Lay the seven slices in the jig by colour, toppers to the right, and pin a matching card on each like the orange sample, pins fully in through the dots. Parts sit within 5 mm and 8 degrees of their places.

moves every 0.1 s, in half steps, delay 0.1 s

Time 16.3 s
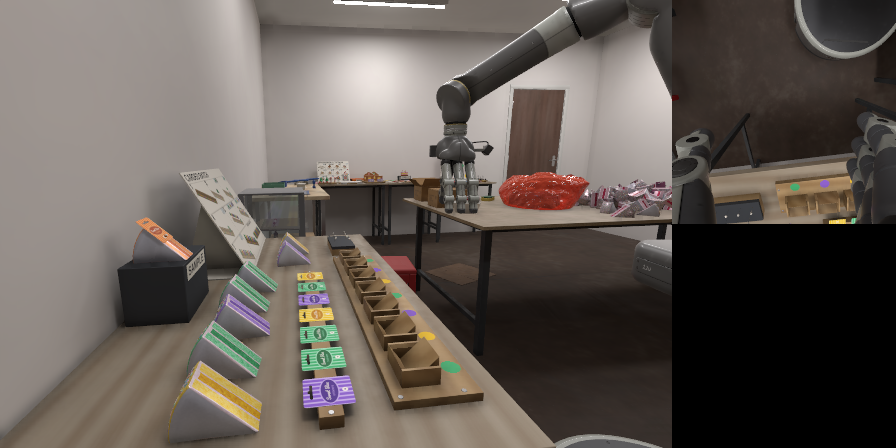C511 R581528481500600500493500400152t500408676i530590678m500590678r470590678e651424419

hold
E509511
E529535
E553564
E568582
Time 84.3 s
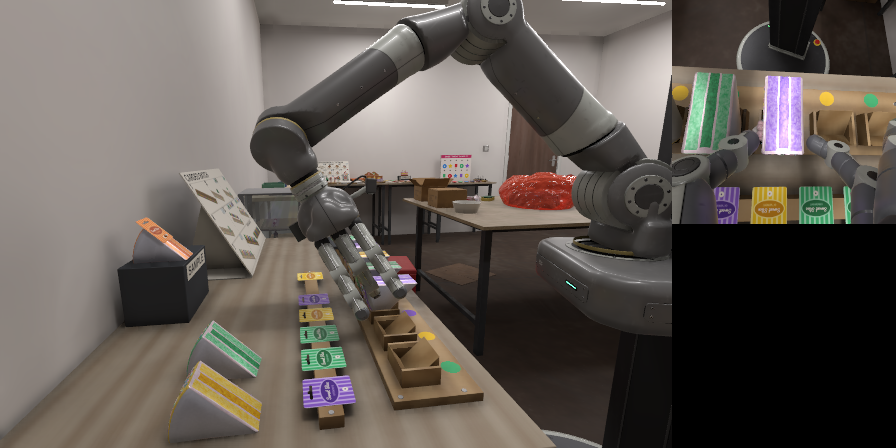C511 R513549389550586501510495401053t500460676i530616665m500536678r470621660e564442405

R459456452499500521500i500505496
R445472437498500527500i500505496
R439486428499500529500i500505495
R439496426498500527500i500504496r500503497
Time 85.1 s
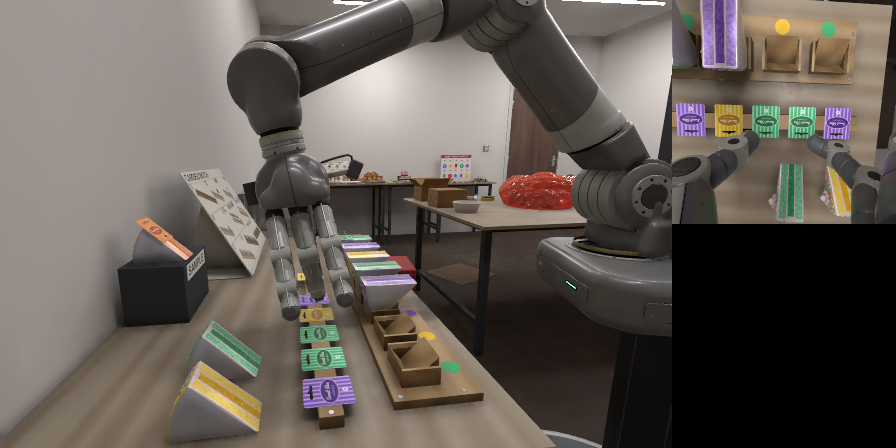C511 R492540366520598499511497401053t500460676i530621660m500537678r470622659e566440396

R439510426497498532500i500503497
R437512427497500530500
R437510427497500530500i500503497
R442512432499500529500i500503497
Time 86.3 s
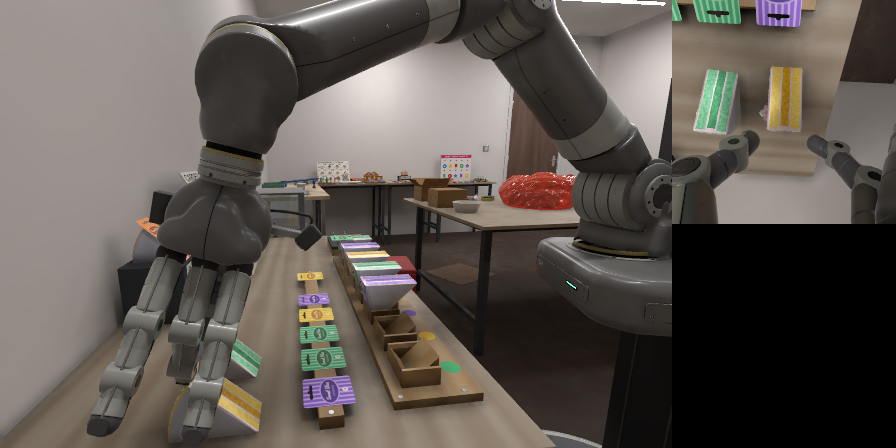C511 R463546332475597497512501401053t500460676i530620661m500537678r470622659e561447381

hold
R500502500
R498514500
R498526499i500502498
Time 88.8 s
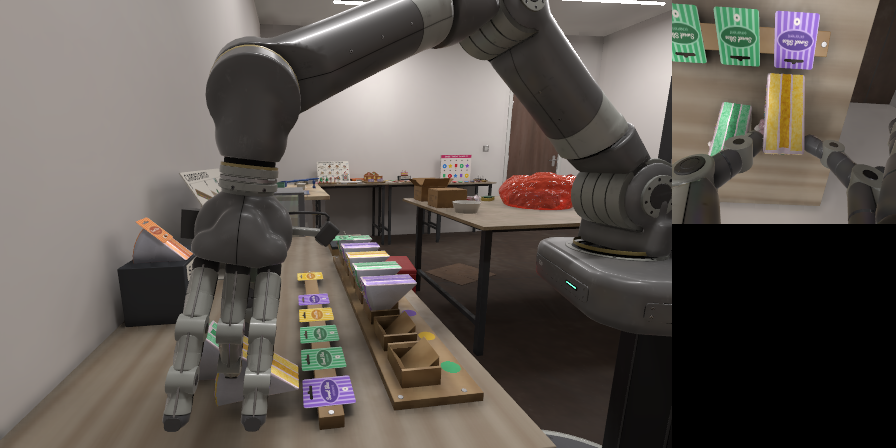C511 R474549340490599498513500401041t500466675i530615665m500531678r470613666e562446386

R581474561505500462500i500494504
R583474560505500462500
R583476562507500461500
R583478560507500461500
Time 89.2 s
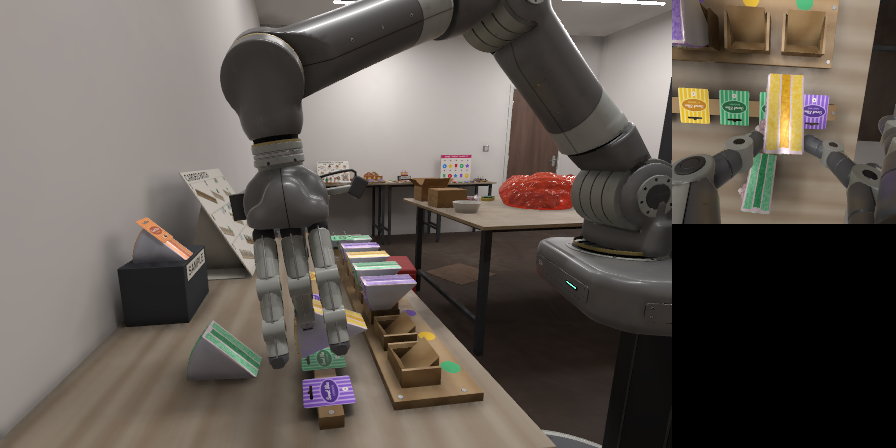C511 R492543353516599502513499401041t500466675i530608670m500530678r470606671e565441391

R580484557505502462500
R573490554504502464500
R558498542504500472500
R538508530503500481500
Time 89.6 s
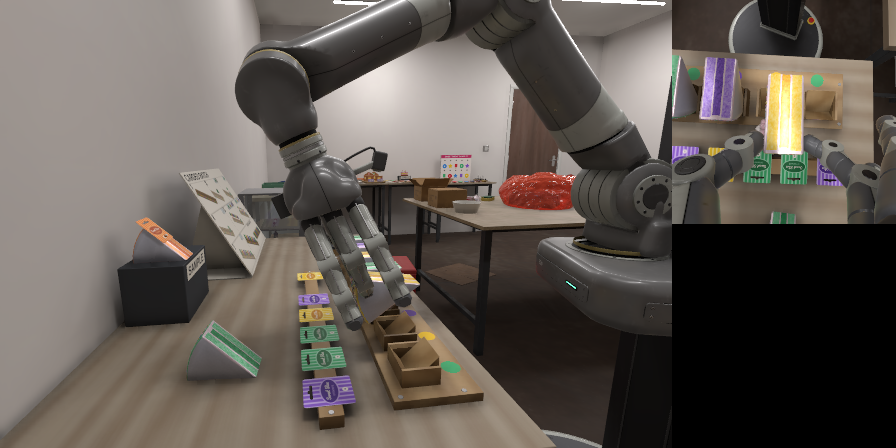C511 R510539366541591504513499401040t500467675i530607670m500530678r470606671e567439396

R520510516503500487500
R508508506
R502504501501500498500
R500500500501500498500
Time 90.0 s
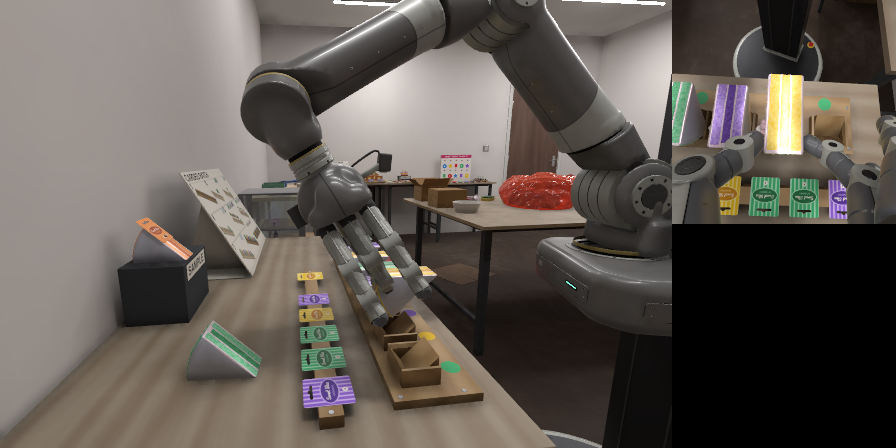C511 R516540370549587506513499401040t500467675i530607670m500530678r470606671e566440397

hold
hold
R502514500
R502530500
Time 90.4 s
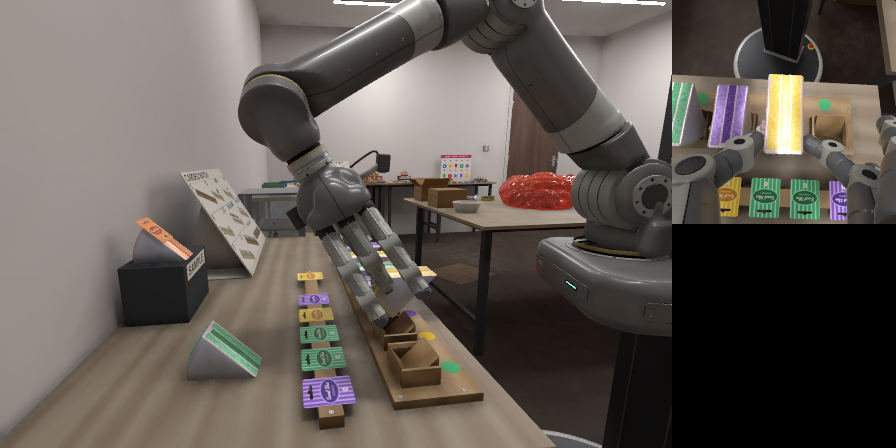C511 R516540370550586506513500401039t500467675i530607670m500530678r470606671e566441396

R502538500500502500500
R502536500
R500530500
R500522500
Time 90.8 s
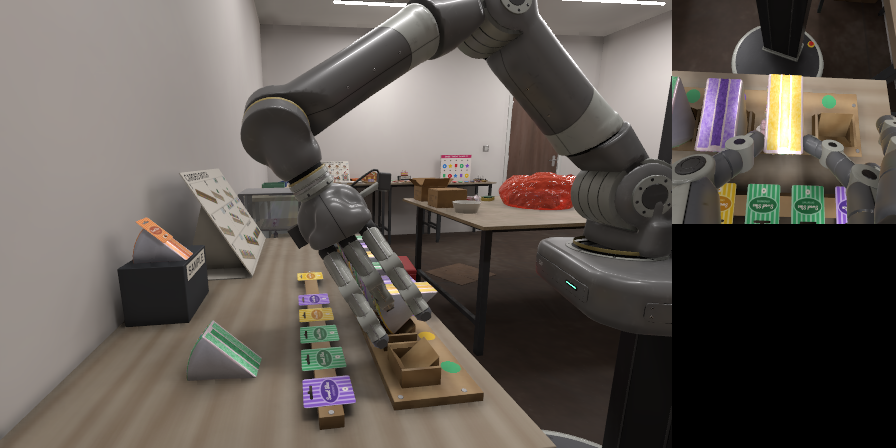C511 R516547370551586506512500401039t500467675i530607670m500530678r470606671e563443396

R500512500
hold
hold
Ri500499500
Rt500501500m500499500
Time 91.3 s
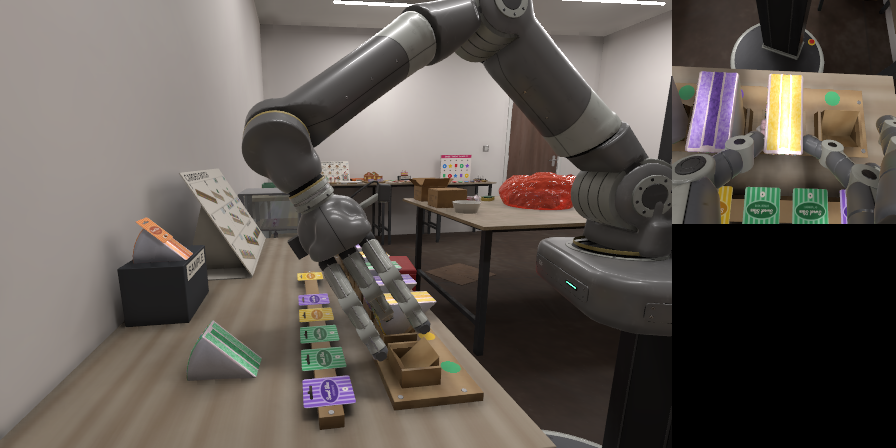C511 R516551370550586506512500401039t500467675i530606671m500529677r470606671e562444396

Rt500499500i500501500m500501500
Rt500498500m500502500
Rt500496500m500504500
Rt500495500m500504500
Ri500500499m500504500r500501499
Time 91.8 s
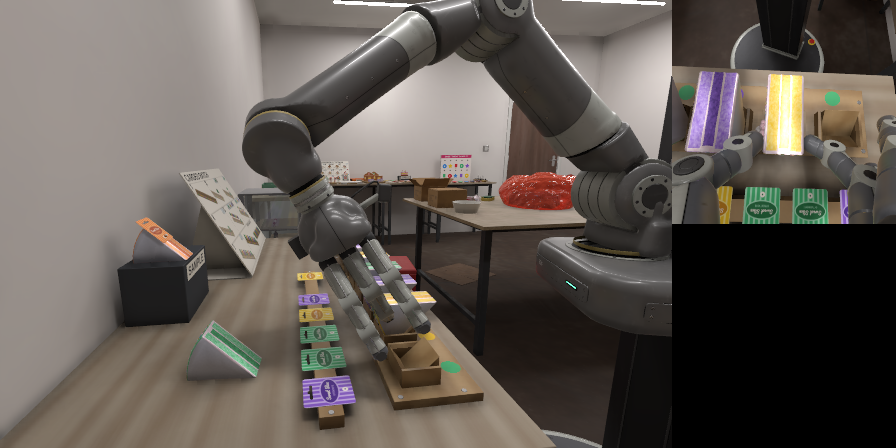C511 R516551370550586506512500401044t500464675i530608670m500532678r470606671e562444396

Ri500509494m500503500r500510493
R500494500i500512492r500514490
R500472500499500502500i500512491m500502500r500514490
R491450498500500508500i500507494r500509493
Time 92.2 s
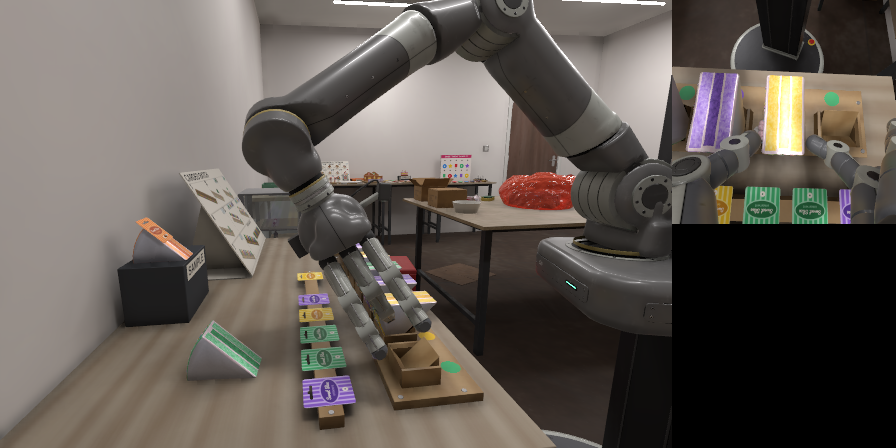C511 R516551370550586506512500401051t500462675i530615665m500536678r470614665e562444396

R463446493498502519500i500506494r500505495
R430456484497504530500i500504496
R411472481498504535500i500503497r500503497
R404486478499502537500r500503497
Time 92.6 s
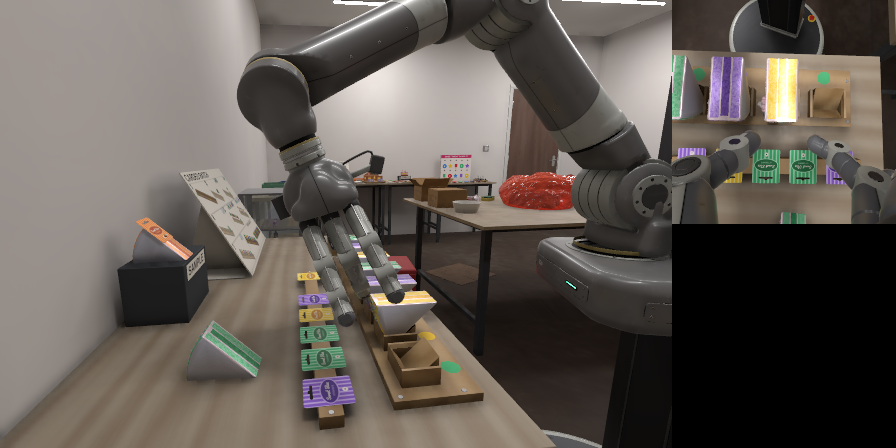C511 R505540367535594504510500400052t500461675i530623658m500537678r470620661e567439396

R400498477497502538500i500501499r500503497
R398504478495504538500r500503497
R398508478495504540500r500503497
R400512477497504540500r500503497
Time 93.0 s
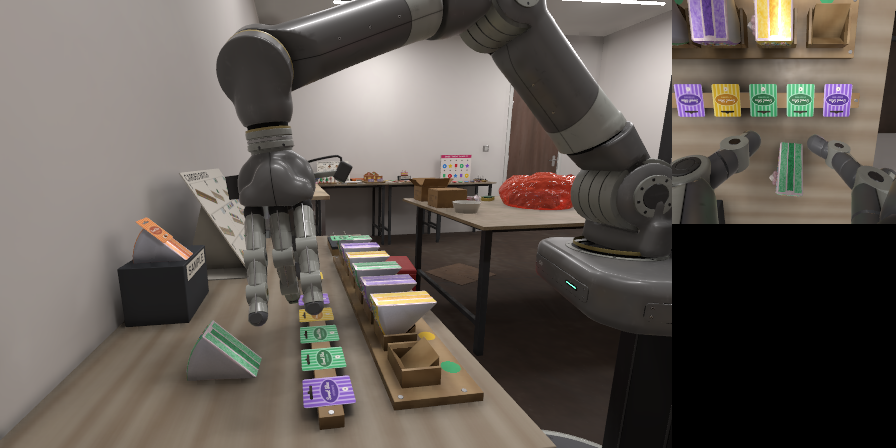C511 R485539363512599502507501400052t500461675i530624657m500537678r470619662e565441394

R404514478497504538500r500503497
R413518480496502536500r500503497
R435522485497502530500r500504496
R458522490497500521500
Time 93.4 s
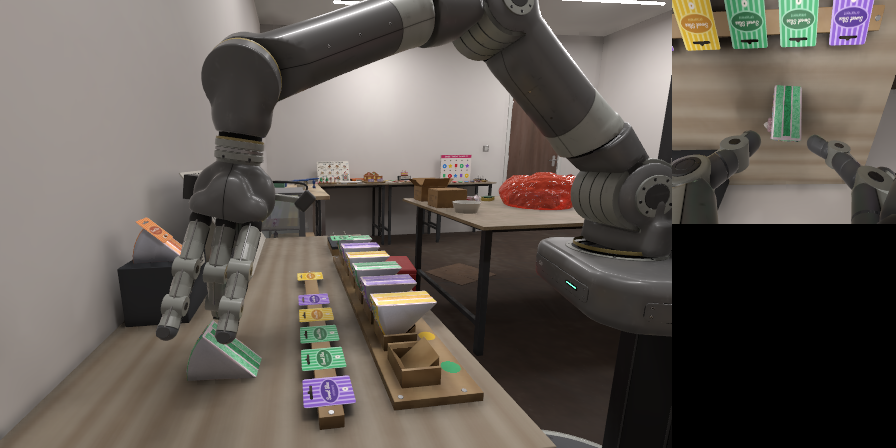C511 R461542357483598500504500400052t500461675i530624657m500537678r470616665e562445392

R481518497499500513500r500506495
R494510499500500508500
R500504500
Rr500505496
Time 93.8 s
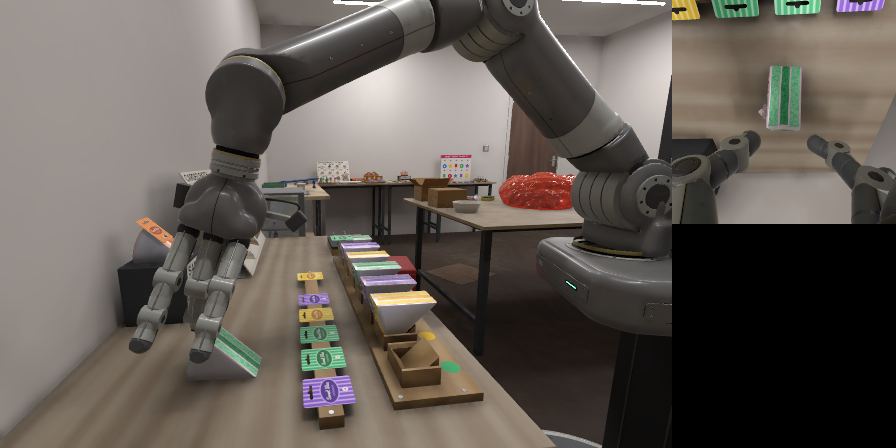C511 R457545356474597499504500400052t500461675i530624657m500537678r470618663e561445391

Rr500505496
Rr500505496
R500504500r500504496
R498514500
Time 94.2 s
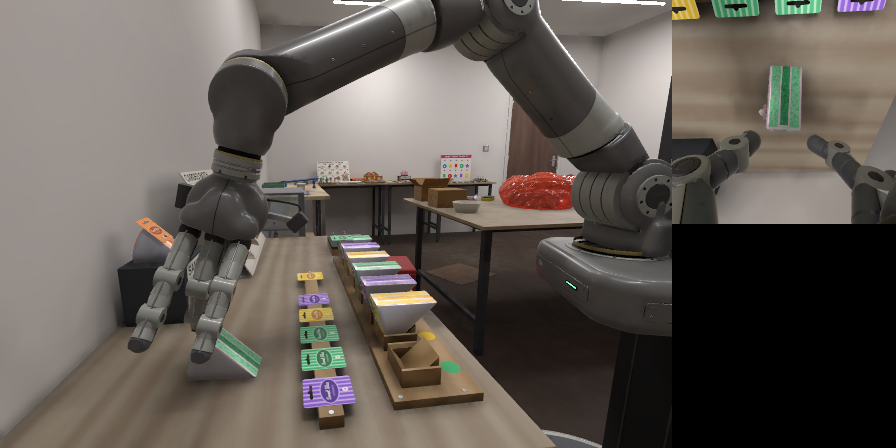C511 R457546356474597499504500400052t500461675i530624657m500537678r470622659e561445391

R498526500
R498534500
R500536500
R502530500
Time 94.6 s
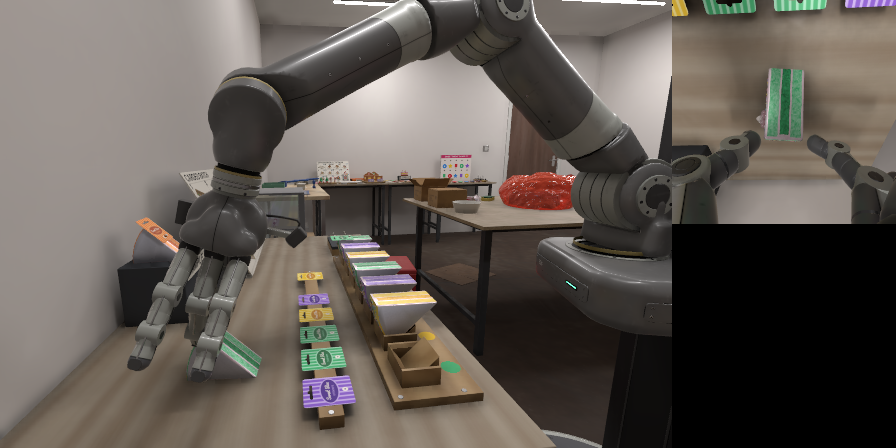C511 R457552356474597499504500400052t500461675i530624657m500537678r470624657e560447391

R502522500
R500510500
hold
hold
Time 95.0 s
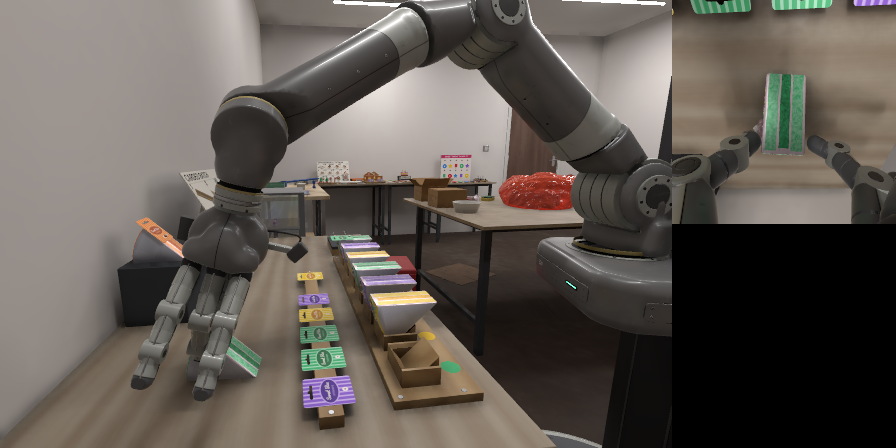C511 R457556356474597499504500400052t500461675i530624657m500537678r470624657e558448391

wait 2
Rt500504501m500496501
hold
Rt500504500m500495500
Rt500505500m500494500
Rt500501500m500499500
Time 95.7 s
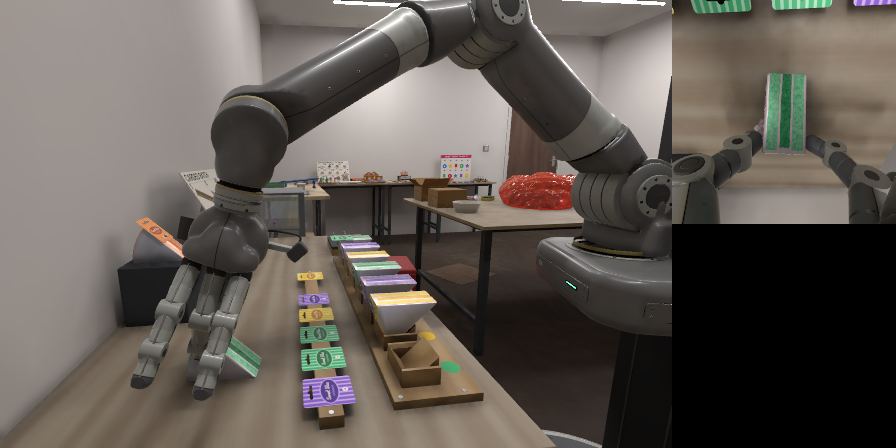C511 R457556356474597499504500400044t500465676i530624657m500533678r470624657e558448391

Rt500503499i500498502m500495498r500498502
Rt500504499i500495504m500494498r500493506
Rt500505499i500494505m500493498r500493506
R508492500501500496500i500493506m500494499r500492506
R524478498502498489500i500494505r500492506
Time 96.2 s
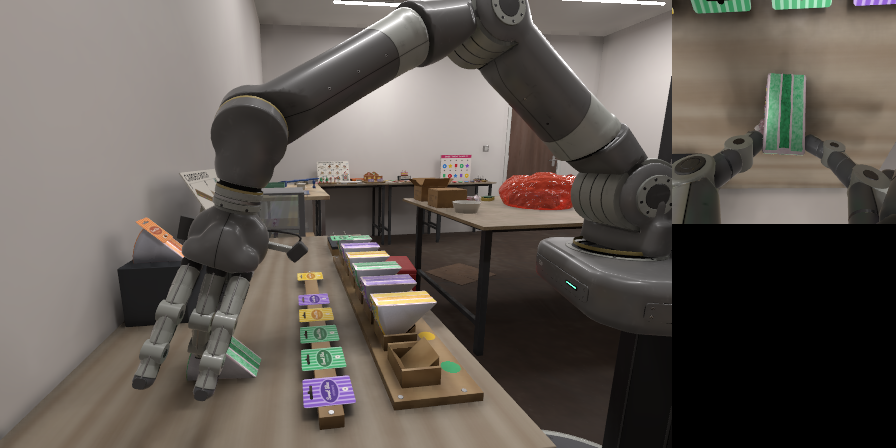C511 R457556356474597499504500400042t500466676i530620660m500532678r470619661e558448391

R546468495502498481500i500492505r500492506
R572466493502498473500i500492505r500492505
R588470489502496467500i500493505
R594470487504496464500
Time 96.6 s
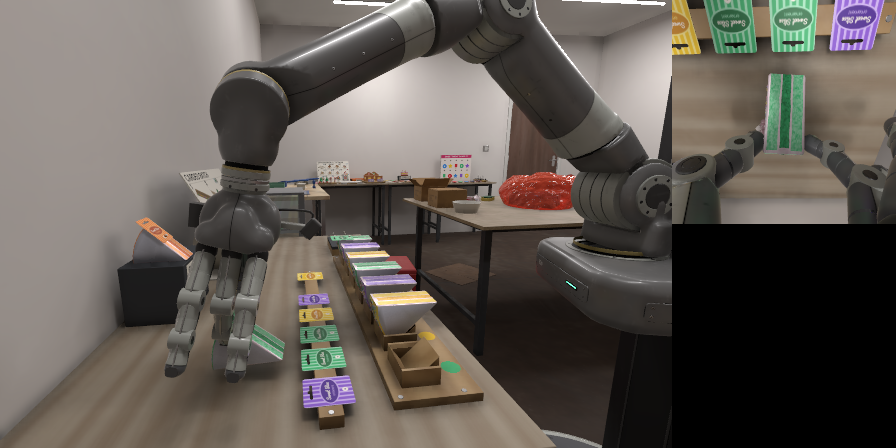C511 R467550355487599500506500400041t500467676i530611667m500531678r470610668e561445391

R596472487503498462500t500504499i500496503m500494499r500498501
R596474489503498460500
R596476489505496460500
R598478488505496462500
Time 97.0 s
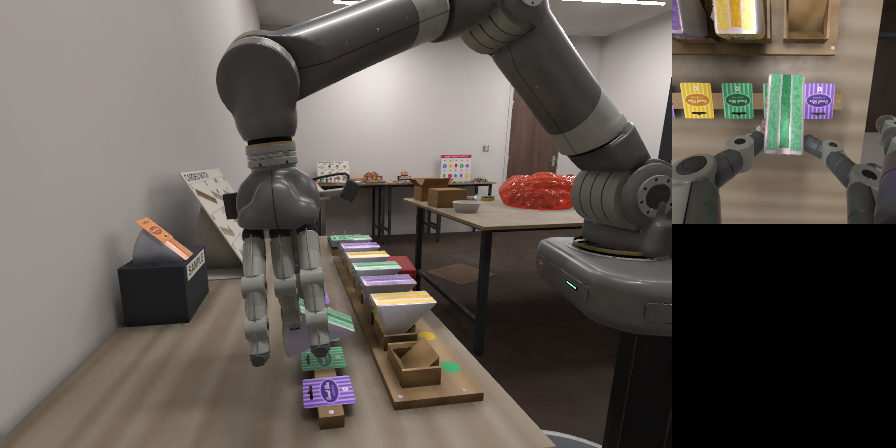C511 R489543353513599501508500400040t500467676i530606671m500530678r470606670e564442391

R596482487503496462500
R592486488504496464500
R574496490503498468500
R554504493503498477500
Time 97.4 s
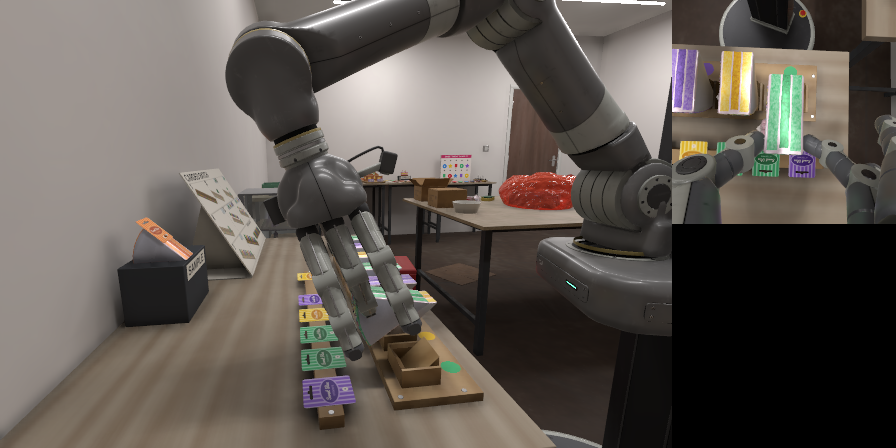C511 R510539350538592505512500401039t500467676i530606671m500530678r470606670e566441389

R533510498502500485500
R516510498502500491500
hold
R500502500500500498500
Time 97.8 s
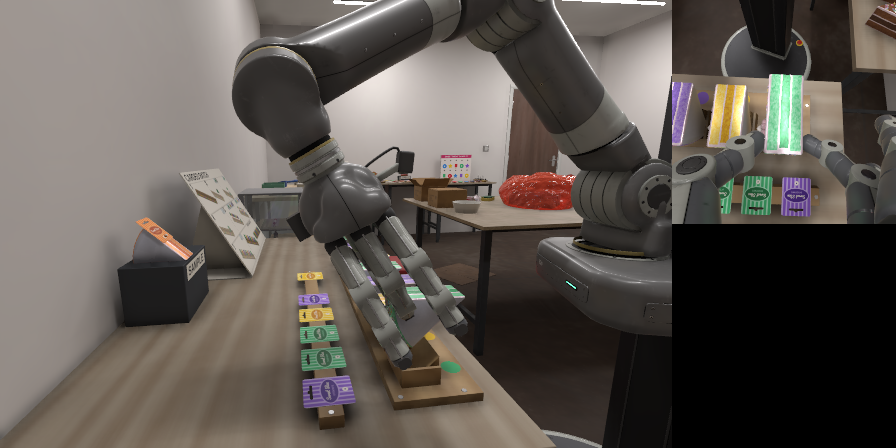C511 R518540349549587506513500401038t500467676i530606671m500529678r470606670e565442389

hold
hold
R500514502
R500528502
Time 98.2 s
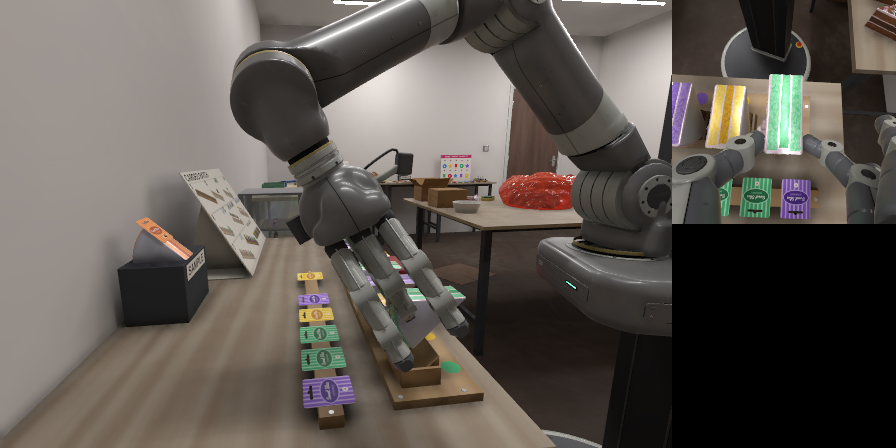C511 R518541349550587506513500401038t500468676i530606671m500529678r470606670e564443389

R498536500
R500536500
R500532502
R500524502
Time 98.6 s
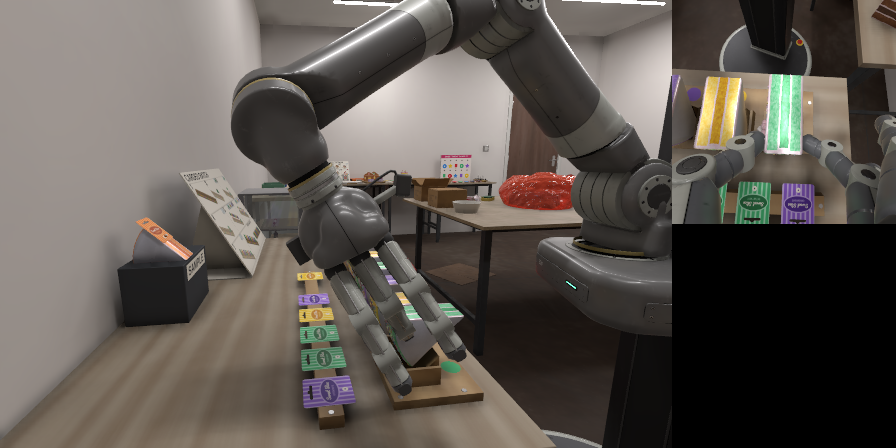C511 R518548349550586506513500401038t500468676i530606671m500529678r470606670e561445388

R500510500
R500502500
hold
hold
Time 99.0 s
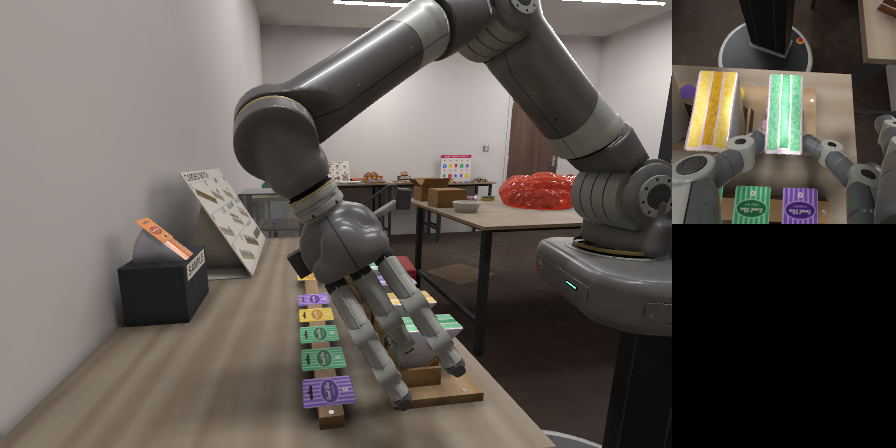C511 R518551349550587506513500401038t500468675i530606671m500529678r470606670e560446388

Rm500497499
Rt500501500m500499500
Rt500499500m500501500
Rt500498500m500502500
Rt500496500m500503500
Rt500495500m500504500
Rt500495500i500509494m500505500r500509494
Ri500514490m500504500r500513492
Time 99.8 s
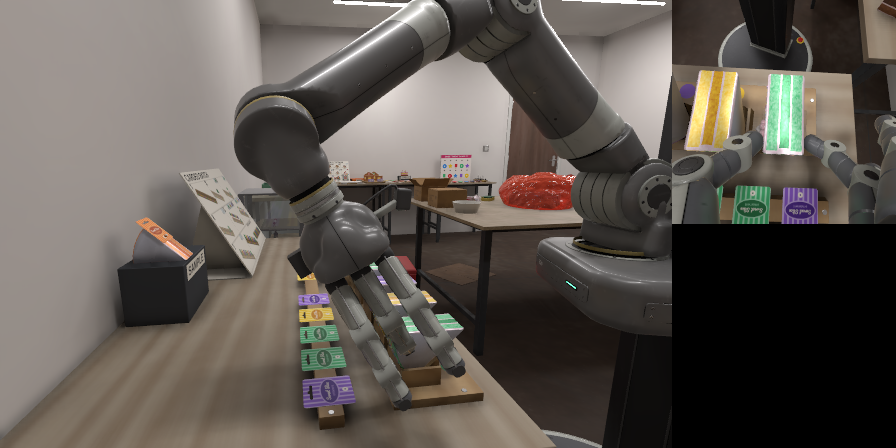C511 R518551349550587506513500401046t500464676i530606671m500533678r470606670e561446388

Ri500515489m500503500r500515490
Ri500510492r500510492
R500496500i500506495
R500474500r500504496
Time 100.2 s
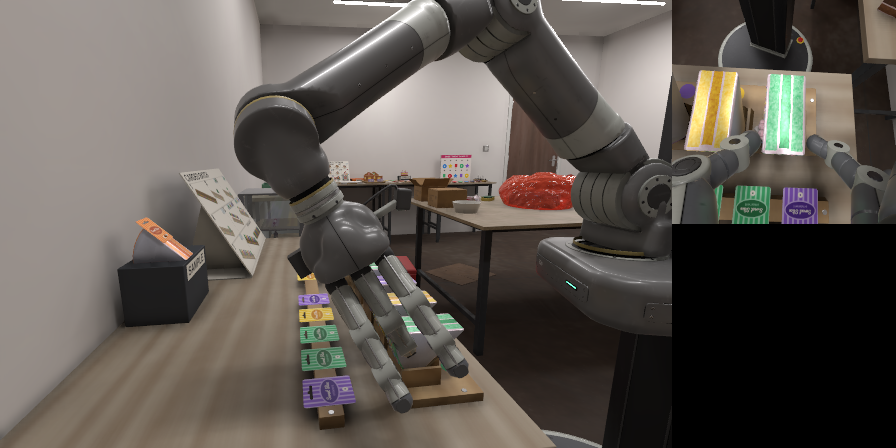C511 R518551349550587506513500401052t500461676i530621660m500536678r470621660e561446388

R497452505i500502498r500503497
R482446529500500502500
R464456556500500502500
R452480574499500502500r500503497
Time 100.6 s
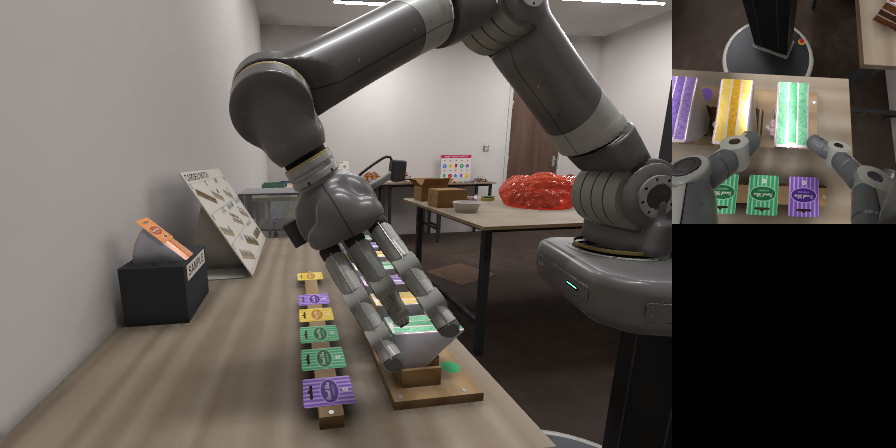C511 R516541354548587506513500401052t500461676i530624657m500537678r470619662e563443390

R446504583499500504500
R444518584501500504500r500503497
R446524583501500504500r500503497
R446530583501500504500r500503497
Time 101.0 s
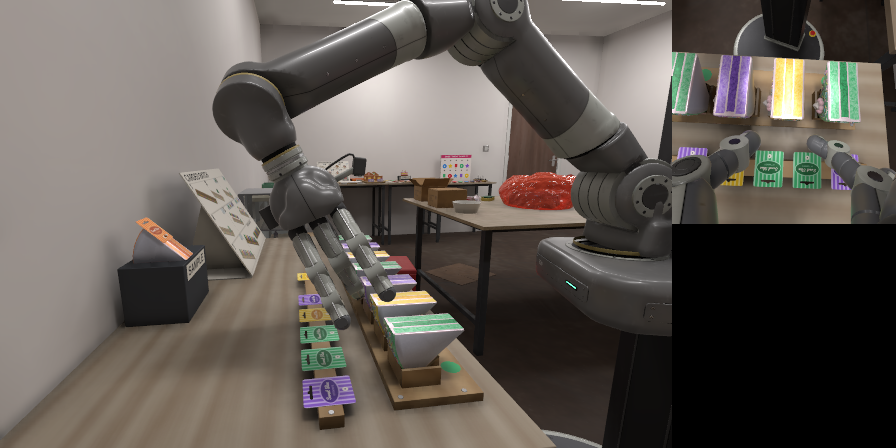C511 R504542372546589506512500401052t500461676i530624657m500537678r470618663e560445396

R446532583499500504500
R446534583499500506500
R448532581
R451532576501500506500r500506495
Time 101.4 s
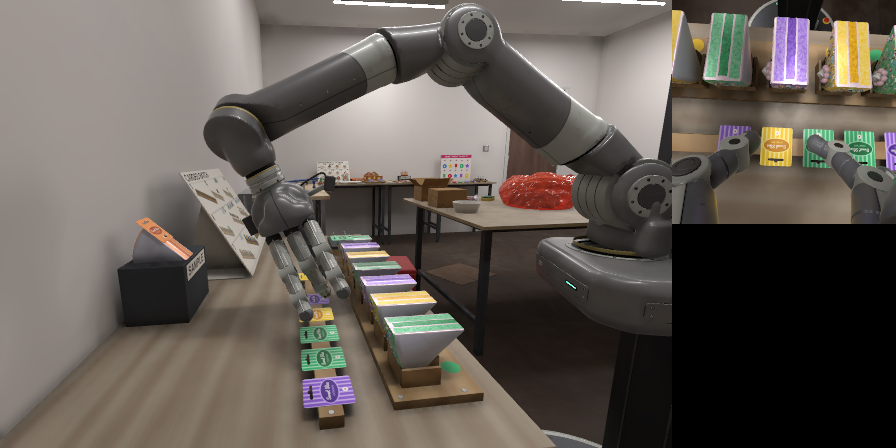C511 R491549390543590505512499401052t500461676i530624657m500537678r470616665e554453403

R455532569
R467526551501498504500
R477520532r500505496
R488512517r500505496
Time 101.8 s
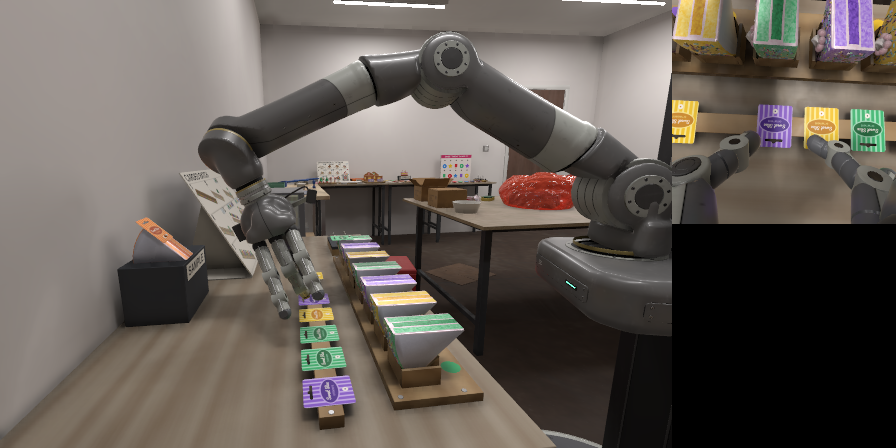C511 R483556404541591505513500401052t500461676i530624657m500537678r470618663e548461408

R496506507500500502500r500505496
Rr500504496
hold
R500500500r500503497
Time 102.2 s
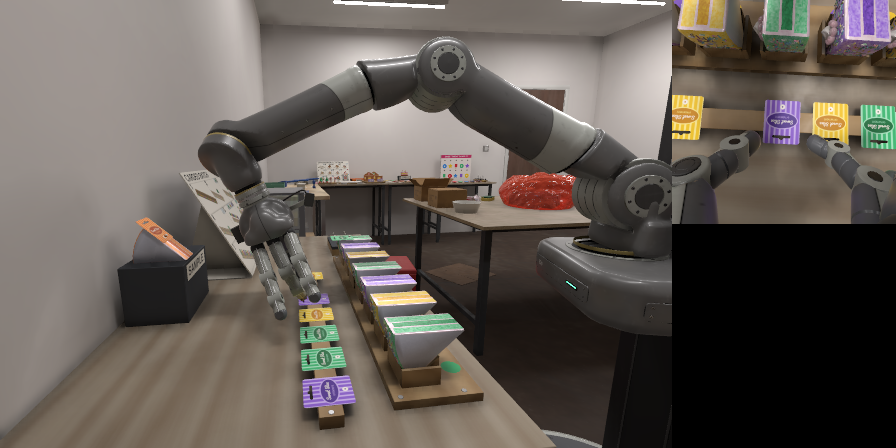C511 R482557405541591505513500401052t500461676i530624657m500537678r470622659e547463408

hold
Rt500504500m500496500r500503497
R500506500m500495500
R500512500t500505500
R500516500t500504500m500495500
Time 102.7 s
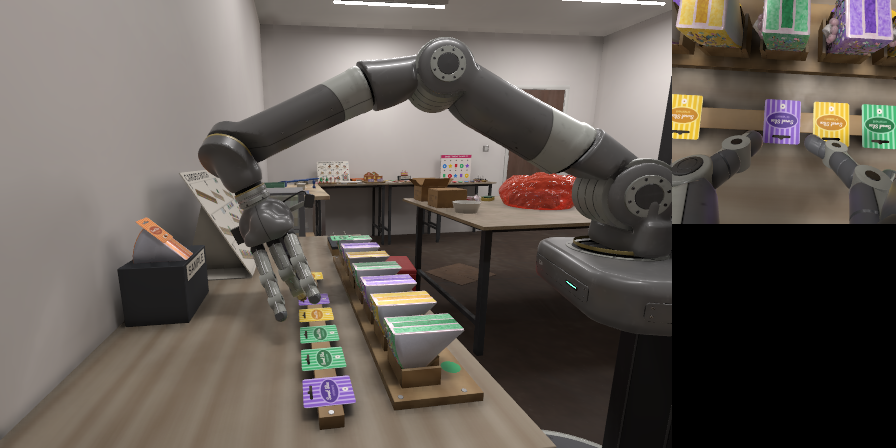C511 R481558405541591505513500401047t500463676i530624657m500534678r470621660e547463408

R500516500t500500501m500499500
R500512500t500503500i500497503m500495499r500502498
R500510500i500501500m500498500r500504496
Ri500499501m500497499r500504496
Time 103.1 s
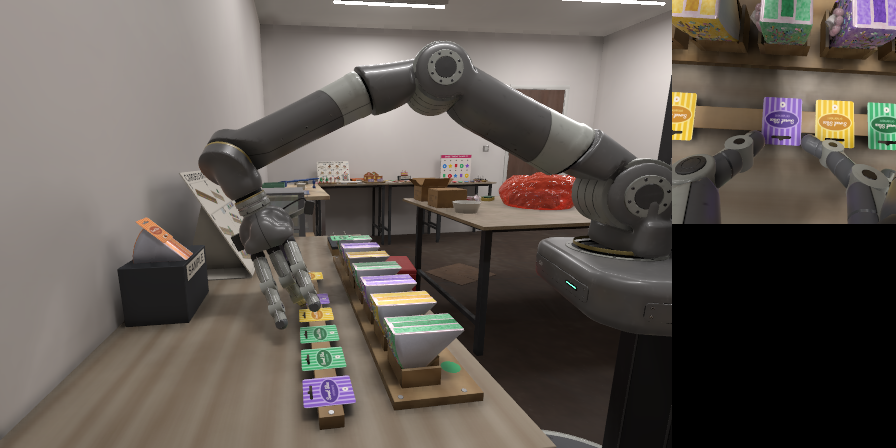C511 R481561405541591506513500401039t500467676i530623658m500529677r470620662e546464409

Rt500501500i500501499m500501501r500505495
Rt500501500m500501501r500503497
hold
R500500500t500504500m500496500r500506495
Rt500505500m500494500
hold
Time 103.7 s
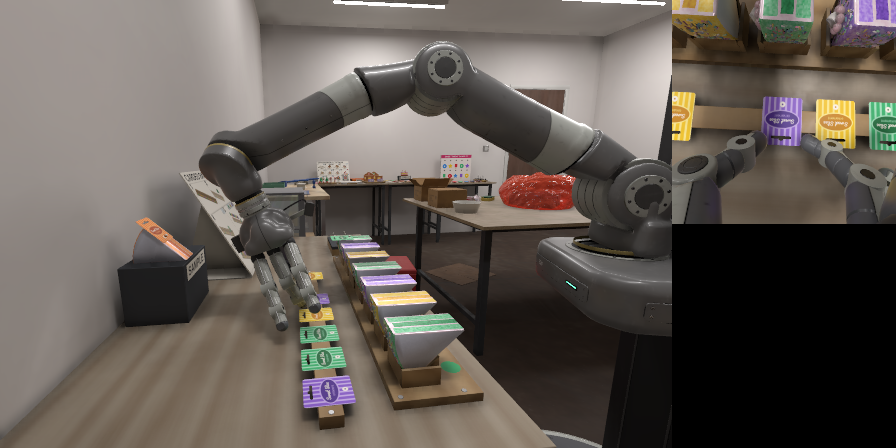C511 R481562405541591505513500401036t500469676i530624657m500529678r470619662e546464409

Rt500505500m500495500
Rt500505500m500495500
Rt500505500m500495500
Rt500501500i500499501m500497499
